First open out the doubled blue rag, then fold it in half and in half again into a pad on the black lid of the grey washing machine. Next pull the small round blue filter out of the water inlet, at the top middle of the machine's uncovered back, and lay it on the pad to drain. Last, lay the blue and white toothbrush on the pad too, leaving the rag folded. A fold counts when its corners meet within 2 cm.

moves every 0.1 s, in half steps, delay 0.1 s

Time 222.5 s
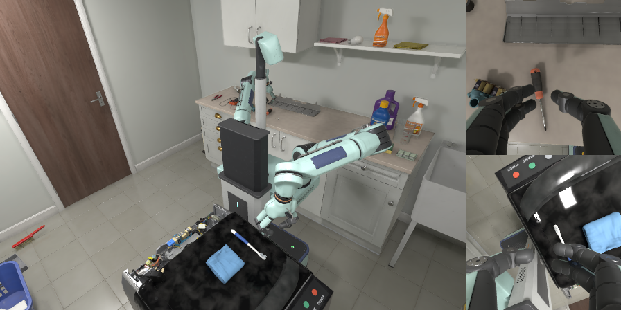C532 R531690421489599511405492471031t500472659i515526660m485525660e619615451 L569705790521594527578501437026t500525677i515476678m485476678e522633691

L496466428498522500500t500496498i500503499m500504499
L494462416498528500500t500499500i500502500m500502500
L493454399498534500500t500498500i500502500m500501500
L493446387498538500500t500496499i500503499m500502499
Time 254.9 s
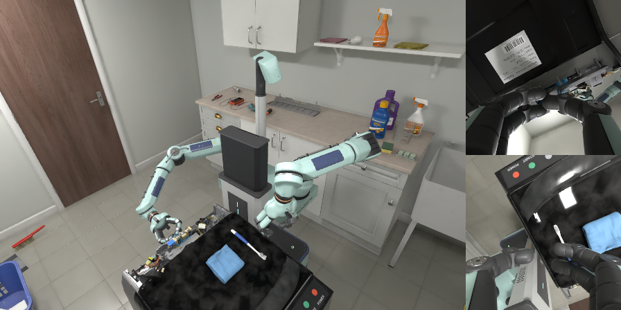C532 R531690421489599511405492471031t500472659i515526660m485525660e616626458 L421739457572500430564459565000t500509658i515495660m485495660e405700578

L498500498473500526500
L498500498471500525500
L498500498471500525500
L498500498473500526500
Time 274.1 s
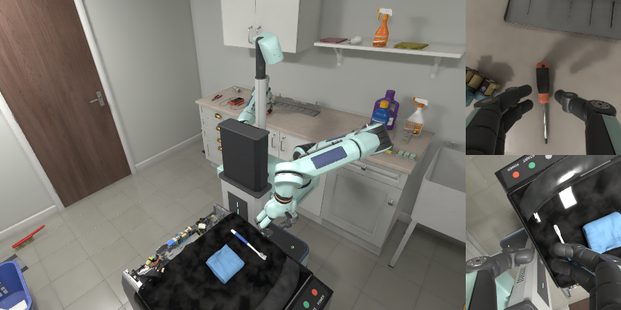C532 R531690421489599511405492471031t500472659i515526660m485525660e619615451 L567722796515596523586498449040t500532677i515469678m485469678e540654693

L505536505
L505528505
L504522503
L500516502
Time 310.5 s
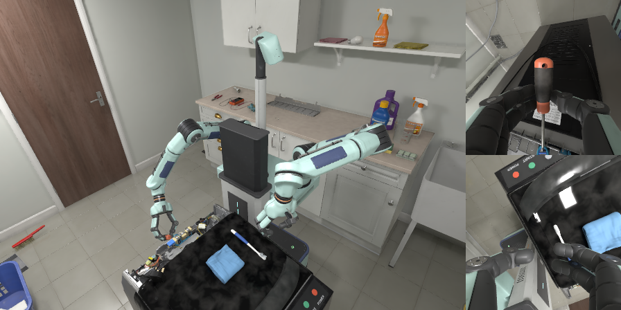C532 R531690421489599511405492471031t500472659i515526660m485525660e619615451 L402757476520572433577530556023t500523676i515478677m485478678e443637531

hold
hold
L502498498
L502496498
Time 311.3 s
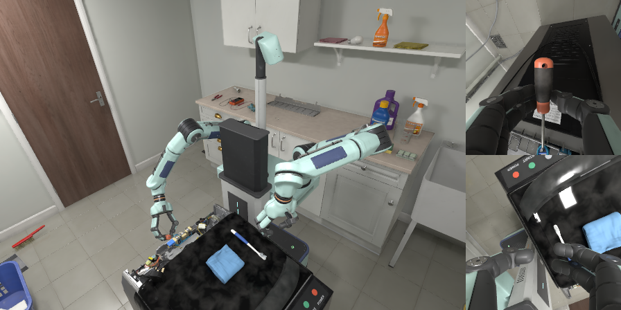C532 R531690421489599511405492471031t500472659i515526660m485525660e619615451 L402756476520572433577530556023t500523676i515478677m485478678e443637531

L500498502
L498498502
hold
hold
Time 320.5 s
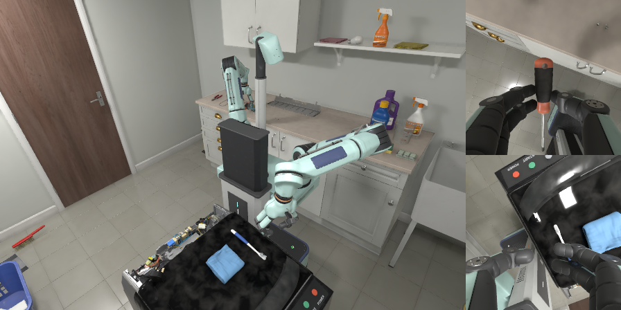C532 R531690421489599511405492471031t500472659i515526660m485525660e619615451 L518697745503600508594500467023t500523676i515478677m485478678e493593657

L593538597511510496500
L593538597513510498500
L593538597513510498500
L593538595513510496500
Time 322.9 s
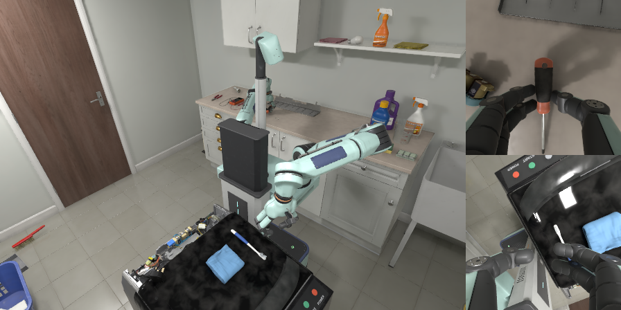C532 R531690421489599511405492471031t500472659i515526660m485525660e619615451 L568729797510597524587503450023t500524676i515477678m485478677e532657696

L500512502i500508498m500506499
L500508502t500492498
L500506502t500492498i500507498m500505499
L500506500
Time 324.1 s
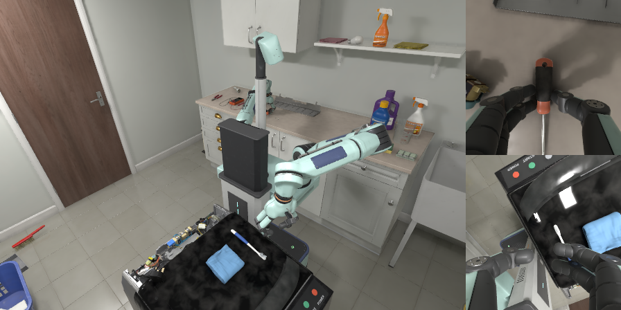C532 R531690421489599511405492471031t500472659i515526660m485525660e619615452 L568732797510597524587503450026t500525677i515477678m485477678e532660696

Lt500501500i500499500m500499500
Lt500501500i500499500m500499500
Lt500505500i500495500m500495500
Lt500506500i500494500m500493500
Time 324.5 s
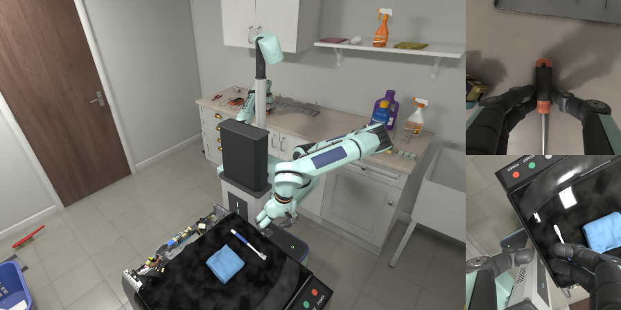C532 R531690421489599511405492471031t500472659i515526660m485525660e619615452 L568732797510597524587503451028t500526677i515475679m485476678e532659696

hold
hold
hold
hold
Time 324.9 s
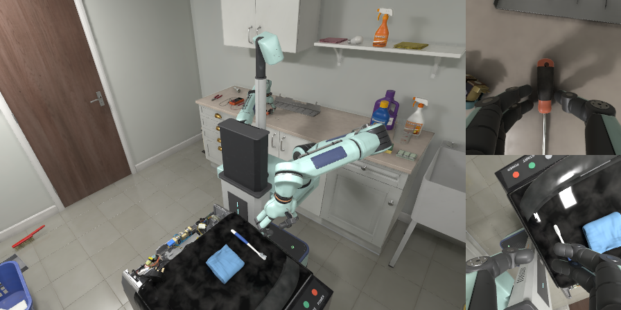C532 R531690421489599511405492471031t500472659i515526660m485525660e619615452 L568732797510597524587503451040t500532677i515470679m485470678e532659696

hold
hold
hold
hold
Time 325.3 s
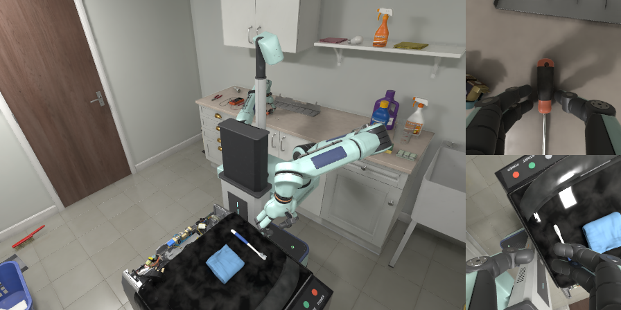C532 R531690421489599511405492471031t500472659i515526660m485525660e619615452 L568732797510597524587503451040t500532677i515470679m485469678e532659696

L498490500
L498474498
L497458493
L494452489
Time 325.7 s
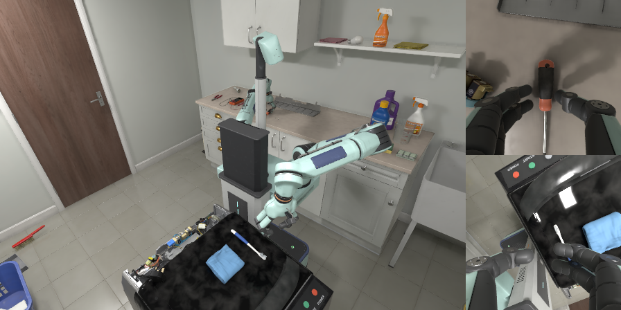C532 R531690421489599511405492471031t500472659i515526660m485525660e619615452 L568728797510596524587503451040t500532677i515470679m485469678e532658696

L490442486
L489436482
L489446482
L493472491
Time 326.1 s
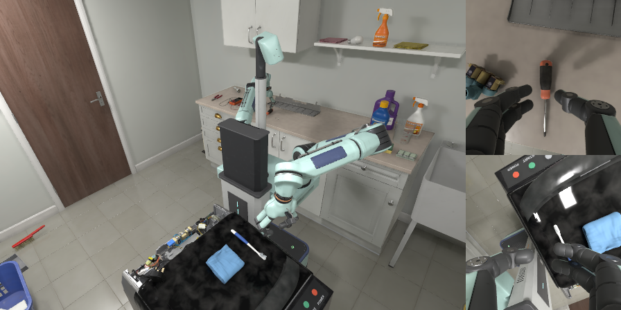C532 R531690421489599511405492471031t500472659i515526660m485525660e619615452 L566716794510596525587503450040t500532677i515470679m485469678e530645693

hold
hold
hold
hold
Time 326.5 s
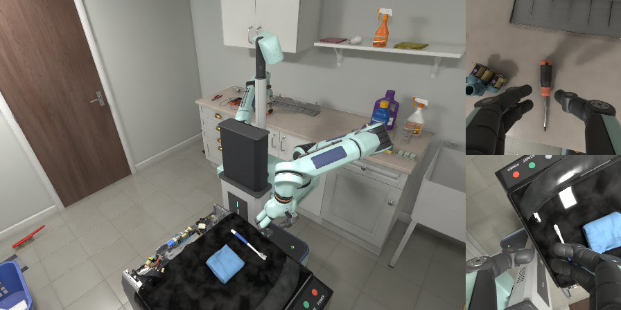C532 R531690421489599511405492471031t500472659i515526660m485525660e619615452 L565715793510597524587503450040t500532677i515470679m485469678e529642692

L499490480500508500500t500495499i500505499m500503500
L499480457500514500500t500492499i500508499m500506500
L498466439500520500500t500489500i500511500m500510501
L498462429498524500500t500496500i500505500m500510500e454414464
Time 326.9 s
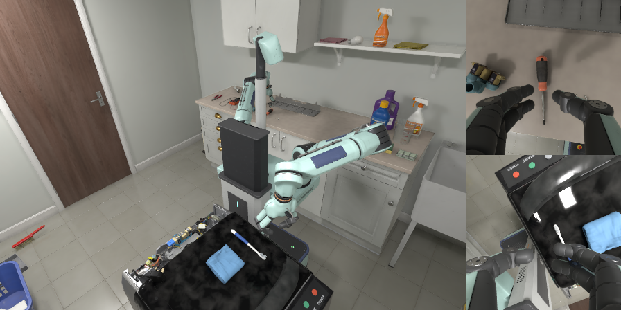C532 R531690421489599511405492471031t500472659i515526660m485525660e619615452 L565712787512596524583503445030t500527676i515475678m485473678e526634690

L497460426498526498500t500496500i500505500m500505500e450418461
L496456418498530498500t500499500i500501500e449420453
L497448400498536498500t500496499i500503499m500502499
L497440386496540497500t500498500i500501500m500502500
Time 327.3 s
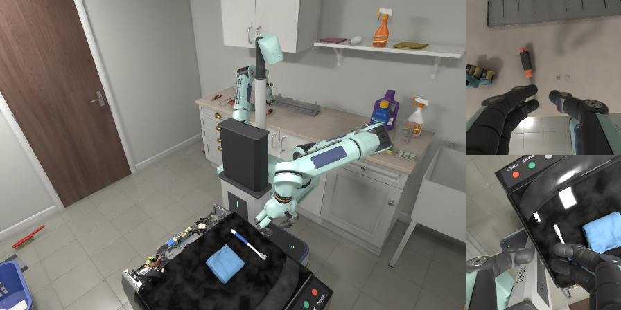C532 R531690421489599511405492471031t500472659i515526660m485525660e619615452 L565703770518596521570503429019t500522676i515480678m485480678e516615680

L497438380496542497500t500498499i500502499m500502499
L497438380496542499500t500501500i500500501m500500501
L497436378496544499500t500500501
L497436378496544497500t500500501
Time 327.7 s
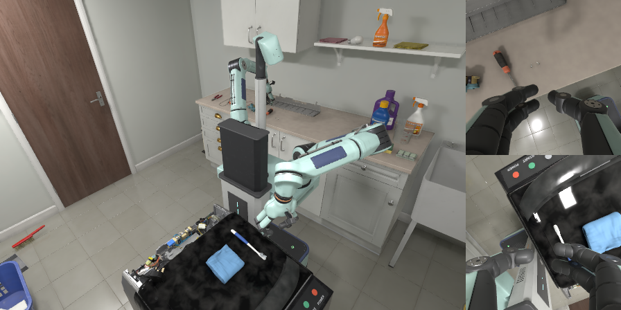C532 R531690421489599511405492471031t500472659i515526660m485525660e619615452 L565690745524596514545502411016t500520676i515481678m485481678e504599665

L497436380496544497500i500501500
L499436378496544499500
L499436378496544499500
L498436380496542497500
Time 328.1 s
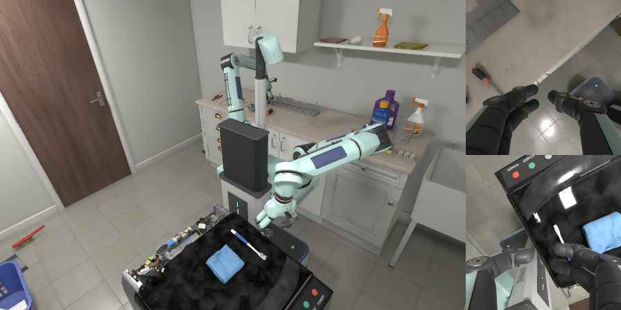C532 R531690421489599511405492471031t500472659i515526660m485525660e619615452 L564676719529596505515501401016t500520677i515481679m485481679e493588649

L498434380496544497500
L499434378496544499500
L499436378494544499500
L501436378494544497500
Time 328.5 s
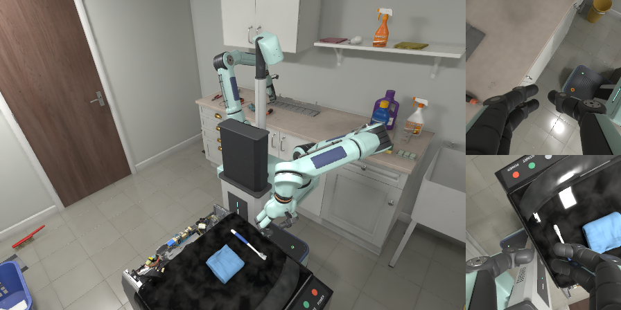C532 R531690421489599511405492471031t500472659i515526660m485525660e619615452 L564663692530595496483501401016t500520677i515482678m485481679e485582633

L500434380496544497500
L497434380496544499500
L490436383496544497500
L483438387497544495500
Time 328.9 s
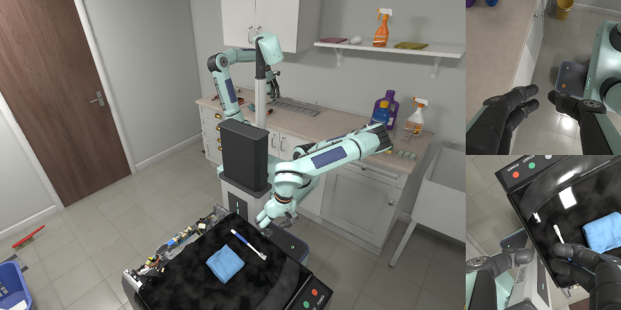C532 R531690421489599511405492471031t500472659i515526660m485525660e619615452 L563649667528595485453500412016t500520677i515482678m485481679e478581619

L470438391497542495500
L459438397497542495500
L446440401495542493500
L433442407495542491500
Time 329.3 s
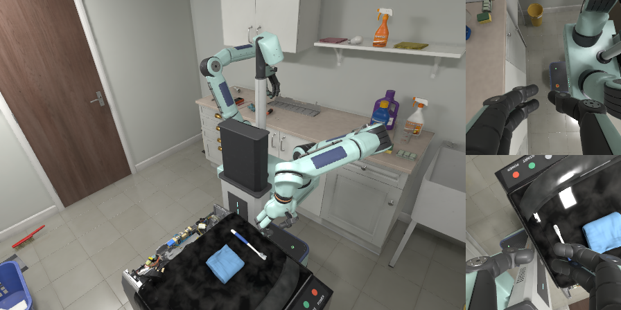C532 R531690421489599511405492471031t500472659i515526660m485525660e619615452 L556637644526594477429503430016t500520677i515482678m485481679e468582608

L420442413495540491500
L411444418495540491500e438532457
L404446420496540489500
L404446424496540489500
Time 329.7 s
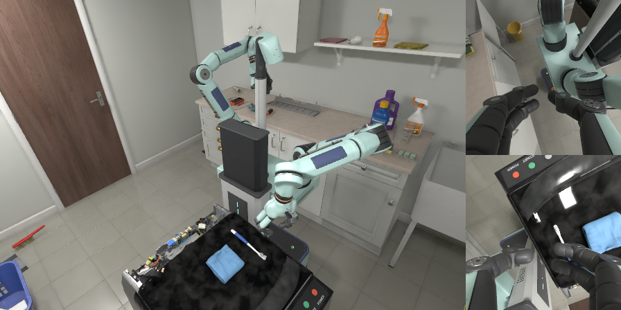C532 R531690421489599511405492471031t500472659i515526660m485525660e619615452 L538625625526591468412508453016t500520677i515482678m485481679e455588597

L403448426496540489500
L408452431495538491500e436546519
L420460437495532493500e444544529
L431466443497528493500e450542544
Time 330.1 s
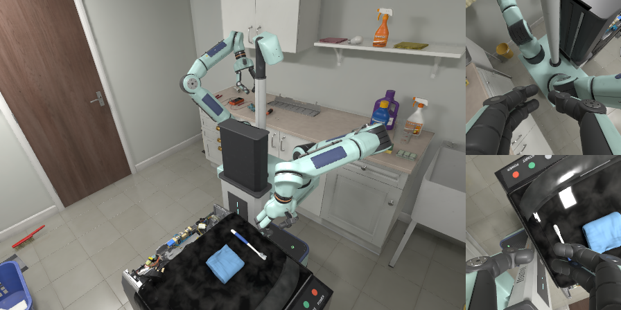C532 R531690421489599511405492471031t500472659i515526660m485525660e619615452 L518616609524589461404516478016t500520677i515482678m485481679e439599595

L436472448497528493500e455542559
L443478454497526493500
L449482457497524495500
L453484457497522495500e479534575
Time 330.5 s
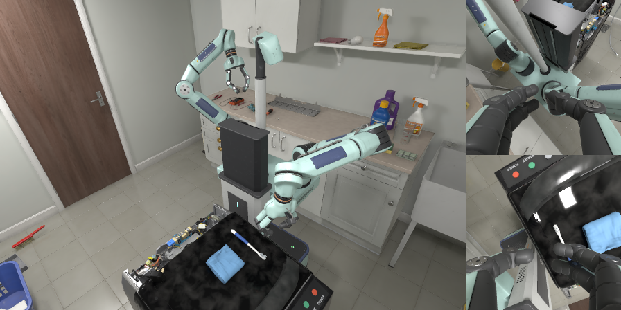C532 R531690421489599511405492471031t500472659i515526660m485525660e619615451 L505611598521587456402522496016t500520677i515482678m485481679e429608604

L449488455497524493500e482536580
L433494442497532491500e483542576
L420498425500538490500e484542570
L411506414500542488500e487542561
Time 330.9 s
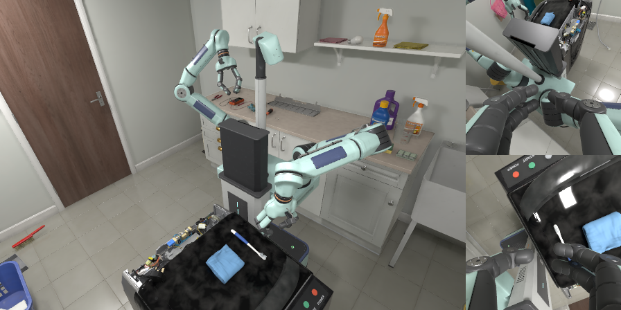C532 R531690421489599511405492471031t500472659i515526660m485525660e619615452 L492609587517586452405527516016t500520677i515482678m485481679e424617619

L406514411498546487500e489538549
L404522408498548487500e491534539
L405524404498550487500e494526533
L405528402498550487500e491522515
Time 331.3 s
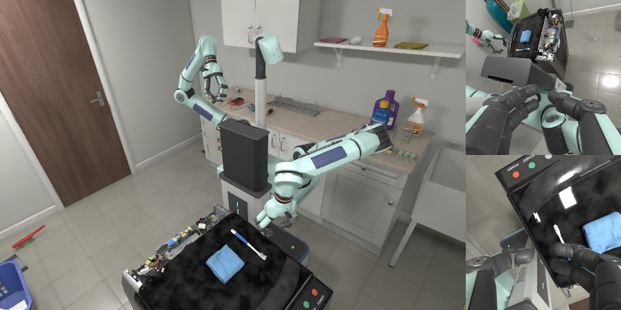C532 R531690421489599511405492471031t500472659i515526660m485525660e619615452 L472613568509585449419536546016t500520677i515482678m485481679e422625630

L407530405498548486500
L413538406499548484500
L419546407497548483500
L428556410497548481500
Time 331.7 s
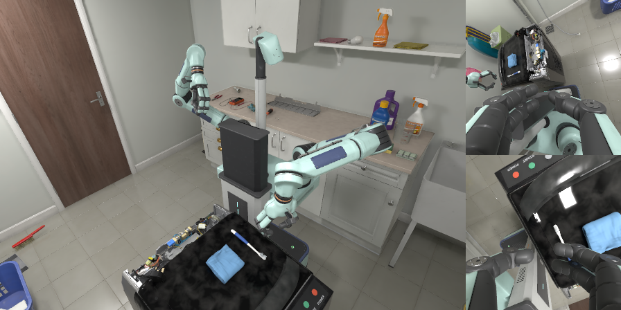C532 R531690421489599511405492471031t500472659i515526660m485525660e619615452 L452621548500586448444543571016t500520677i515482678m485481679e419629629

L434564413499546480500e465546453
L441576417500544478500
L449586418498542475500
L456596423499542471500
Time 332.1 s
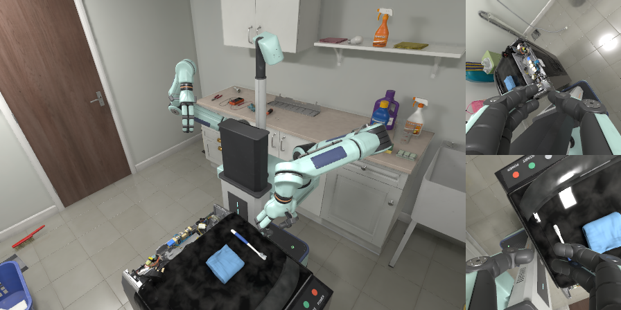C532 R531691421489599511405492471031t500472659i515526660m485525660e619615452 L438636530497587450478548585016t500520677i515482678m485481679e412638620

L462604424499542469500e467582458
L464610425497542469500e469594456
L466612425497540469500e475596457
L468612427499540469500e482590464
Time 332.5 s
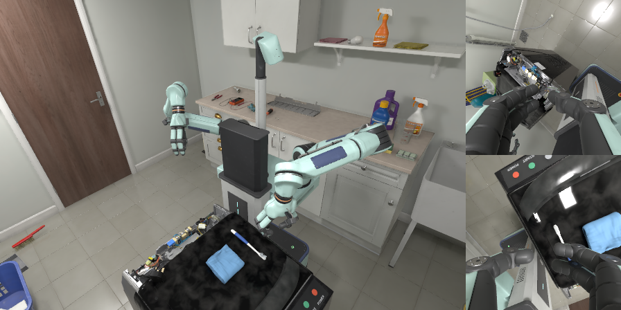C532 R531691421489599511405492471031t500472659i515526660m485525660e619615452 L430658514501587450515549586016t500520677i515482678m485481679e406654612

L470612426499540469500e490564486
L470614426499540469500e497534506
L468612427497542469500e501508518
L466612427497542469500e502494514
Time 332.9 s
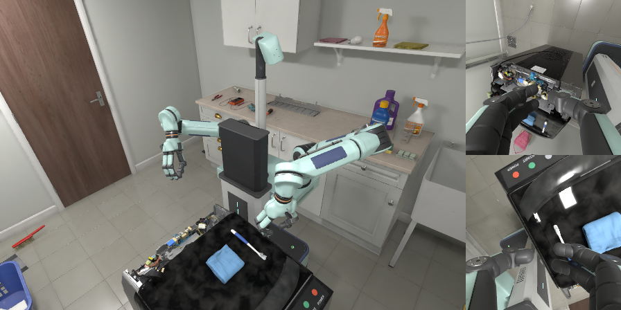C532 R531691421489599511405492471031t500472659i515526660m485525660e619615452 L423683499507587450549540577016t500520677i515482678m485481679e403668609

L464612427497540469500e502486502
L466612425497540469500e499496482
L468608427497540469500e497508469
L475596433498534475500e498502465
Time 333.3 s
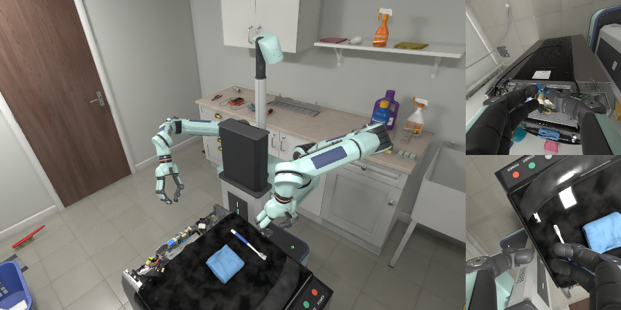C532 R531690421489599511405492471031t500472659i515526660m485525660e619615452 L416707484511585448577526558016t500520677i515482678m485481679e404666608

L482584438497524483500e499508461
L493568444497514491500e499506459
L501556449499508496500e500506455
L506546454e501500458
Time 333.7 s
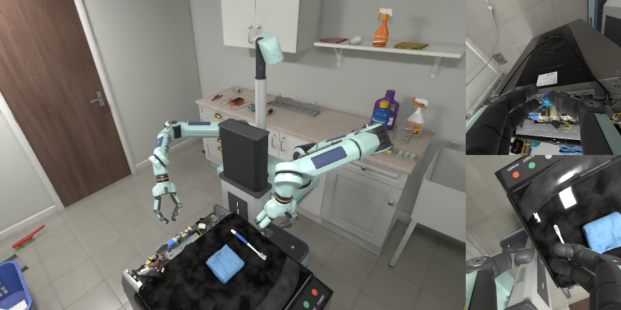C532 R531690421489599511405492471031t500472659i515526660m485525660e619615452 L413724472513583446588516546016t500520677i515482678m485481679e403668600

L509542459e503498462
L510532465e502500464
L511522471e502502474
L510514479
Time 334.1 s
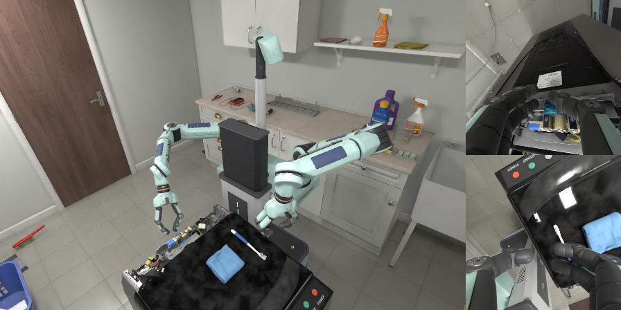C532 R531690421489599511405492471031t500472659i515526660m485525660e619615451 L414733464513583446588516545016t500520677i515482678m485481679e403668592

L510506488
L505500495
hold
hold
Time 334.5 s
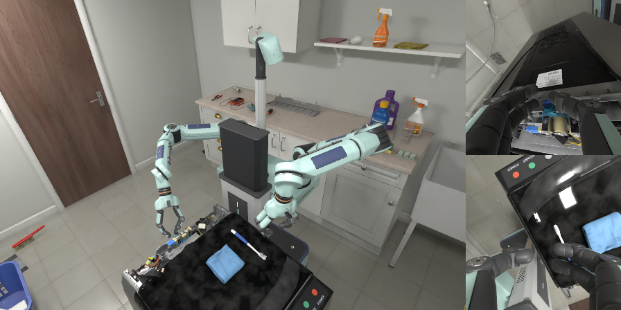C532 R531690421489599511405492471031t500472659i515526660m485525660e619615452 L416734462512583445588516545016t500520677i515482678m485481679e404669588

hold
hold
L502502500503500496500
L504504499
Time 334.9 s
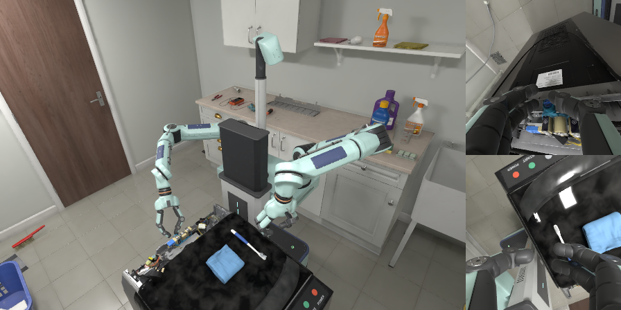C532 R531690421489599511405492471031t500472659i515526660m485525660e619615452 L416734462513583446588516545016t500520677i515482678m485481679e404669589

L504506499503500496500
L504506499e501490492
L505504497e503476494
L507500495e503476492
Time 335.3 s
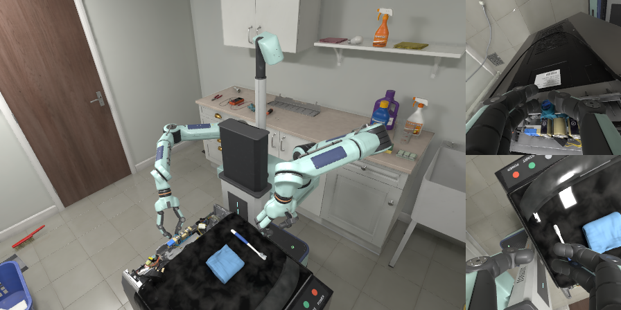C532 R531690421489599511405492471031t500472659i515526660m485525660e619615452 L417735462514584447588513545016t500520677i515482678m485481679e404668587

L507500495
L505500497
L503500496
L503498496
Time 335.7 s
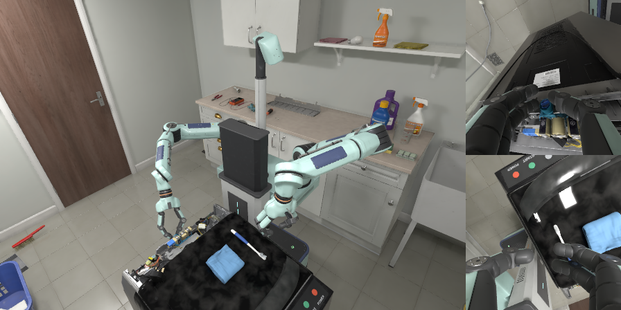C532 R531690421489599511405492471031t500472659i515526660m485525660e619615452 L418736461514584447588513545016t500520677i515482678m485481679e404665586

hold
hold
hold
hold
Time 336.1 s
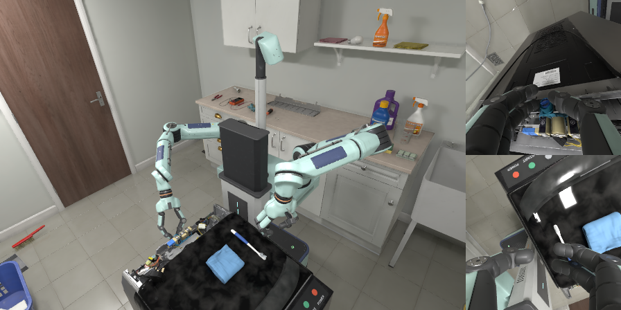C532 R531690421489599511405492471031t500472659i515526660m485525660e619615452 L418735460514584447588513545016t500520677i515482678m485481679e405665585

hold
L502500500
hold
hold
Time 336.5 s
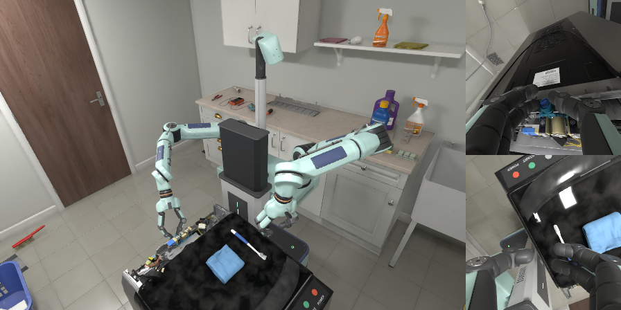C532 R531690421489599511405492471031t500472659i515526660m485525660e619615452 L418735461514584447588513545015t500519677i515482678m485481679e405665585

Lt500501500
hold
hold
Lm500501499
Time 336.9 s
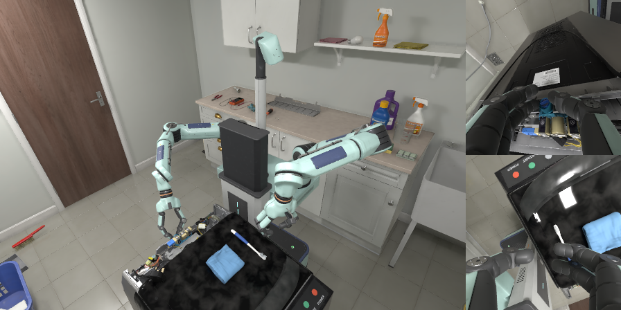C532 R531690421489599511405492471031t500472659i515526660m485525660e619615452 L418735461514584447588513545016t500519676i515482678m485481679e405665585

hold
hold
Lt500497500i500504500m500504500
Lt500495500i500506499
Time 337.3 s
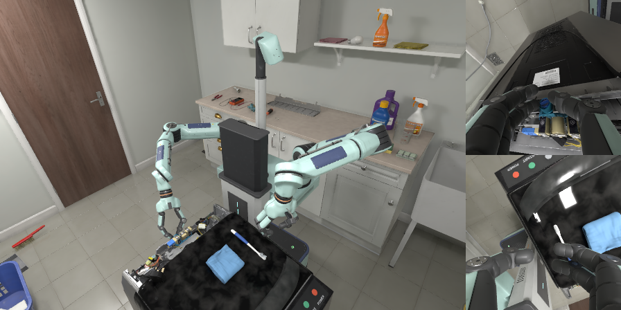C532 R531690421489599511405492471031t500472659i515526660m485525660e619615452 L418735461514584447588513545015t500519676i515482678m485482678e405665585

Li500506500m500501500
Lt500495500i500506500m500499500
Lt500500501i500505500
Lt500501500i500506500
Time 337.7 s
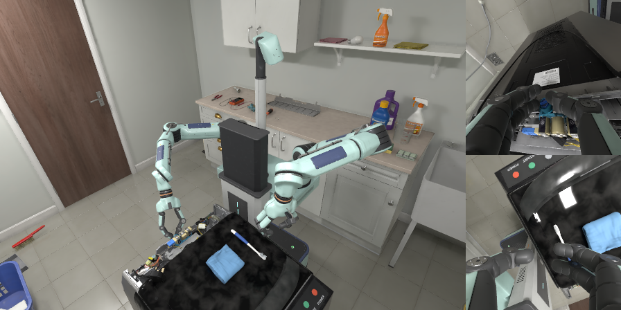C532 R531690421489599511405492471031t500472659i515526660m485525660e619615452 L418735461514584447588513545007t500515677i515489678m485482679e405665585

Lt500498499i500501499m500504499
Lm500503499
Lt500497499i500499499m500504499
hold
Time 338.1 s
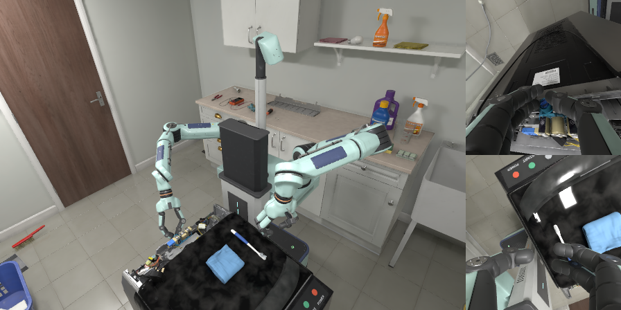C532 R531690421489599511405492471031t500472659i515526660m485525660e619615452 L418735461514584447588513545005t500514676i515491677m485482678e405665585

hold
hold
hold
hold
